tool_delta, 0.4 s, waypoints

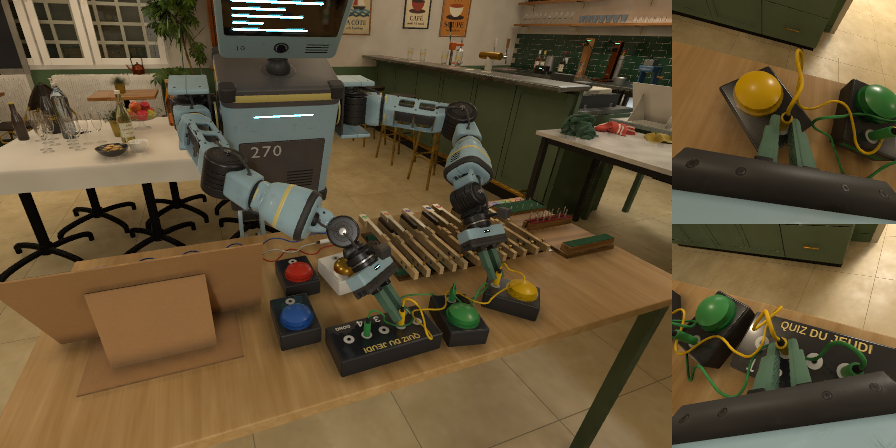R 143 528 602, 57 69 -44, -62 1 -78, 13. L 409 530 754, 24 69 -68, -94 0 -34, 13. Base. Camera 602, 1 47 89, 100 -2 0

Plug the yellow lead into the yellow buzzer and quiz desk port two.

R487500511500496500487 L491499510500498500487 B500500500
